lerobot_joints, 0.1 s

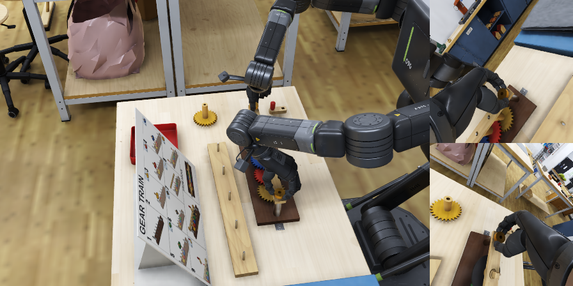R joints 96 18 -116 82 89 -103 166, 481 -182 108, 0 -1 -100, -24 -97 1, 21, tips 16 29 124, 24 64 124, 6 66 125, -10 40 63, -21 39 57. L joints 92 18 -112 61 112 -107 -163, 480 188 108, 0 0 -100, 92 -40 0, 21, tips 16 -30 124, 23 -65 125, 6 -66 125, -10 -40 63, -21 -39 57. Torso joints 304. Base. Camera 734 971 1084, -8 -71 -70, -99 13 -2
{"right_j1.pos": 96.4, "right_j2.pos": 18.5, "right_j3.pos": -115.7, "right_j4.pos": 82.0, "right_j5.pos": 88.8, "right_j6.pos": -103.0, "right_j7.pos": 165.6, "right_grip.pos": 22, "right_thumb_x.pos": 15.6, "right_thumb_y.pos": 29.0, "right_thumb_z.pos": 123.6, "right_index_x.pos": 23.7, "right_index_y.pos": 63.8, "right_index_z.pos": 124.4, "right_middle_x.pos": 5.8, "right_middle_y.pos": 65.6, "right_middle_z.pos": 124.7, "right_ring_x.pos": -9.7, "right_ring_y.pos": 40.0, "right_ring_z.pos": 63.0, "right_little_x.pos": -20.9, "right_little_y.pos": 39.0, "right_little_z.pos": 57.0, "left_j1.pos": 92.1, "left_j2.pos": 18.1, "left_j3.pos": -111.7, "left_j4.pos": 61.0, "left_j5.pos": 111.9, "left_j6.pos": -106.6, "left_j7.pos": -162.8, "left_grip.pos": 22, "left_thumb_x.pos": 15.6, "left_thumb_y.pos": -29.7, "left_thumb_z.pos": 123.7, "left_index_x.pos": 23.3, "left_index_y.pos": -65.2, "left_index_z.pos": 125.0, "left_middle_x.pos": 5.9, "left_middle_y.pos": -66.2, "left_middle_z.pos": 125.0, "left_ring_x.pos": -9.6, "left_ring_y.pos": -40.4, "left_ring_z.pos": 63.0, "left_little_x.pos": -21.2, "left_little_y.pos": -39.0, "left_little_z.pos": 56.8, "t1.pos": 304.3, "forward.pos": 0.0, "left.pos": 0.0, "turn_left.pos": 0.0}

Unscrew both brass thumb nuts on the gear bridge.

{"right_j1.pos": 100.3, "right_j2.pos": 22.9, "right_j3.pos": -119.8, "right_j4.pos": 96.8, "right_j5.pos": 74.6, "right_j6.pos": -94.6, "right_j7.pos": 148.7, "right_grip.pos": 6, "right_thumb_x.pos": 15.7, "right_thumb_y.pos": 44.0, "right_thumb_z.pos": 119.6, "right_index_x.pos": 22.7, "right_index_y.pos": 56.8, "right_index_z.pos": 123.4, "right_middle_x.pos": 5.8, "right_middle_y.pos": 56.6, "right_middle_z.pos": 121.7, "right_ring_x.pos": -9.8, "right_ring_y.pos": 40.1, "right_ring_z.pos": 60.7, "right_little_x.pos": -20.0, "right_little_y.pos": 39.0, "right_little_z.pos": 54.8, "left_j1.pos": 89.3, "left_j2.pos": 22.5, "left_j3.pos": -106.5, "left_j4.pos": 57.1, "left_j5.pos": 121.1, "left_j6.pos": -102.7, "left_j7.pos": -140.5, "left_grip.pos": 6, "left_thumb_x.pos": 15.6, "left_thumb_y.pos": -41.7, "left_thumb_z.pos": 120.7, "left_index_x.pos": 22.3, "left_index_y.pos": -59.3, "left_index_z.pos": 123.0, "left_middle_x.pos": 6.0, "left_middle_y.pos": -57.2, "left_middle_z.pos": 122.0, "left_ring_x.pos": -9.7, "left_ring_y.pos": -40.5, "left_ring_z.pos": 60.7, "left_little_x.pos": -20.2, "left_little_y.pos": -40.0, "left_little_z.pos": 54.6, "t1.pos": 305.1, "forward.pos": 0.0, "left.pos": 0.0, "turn_left.pos": 0.0}
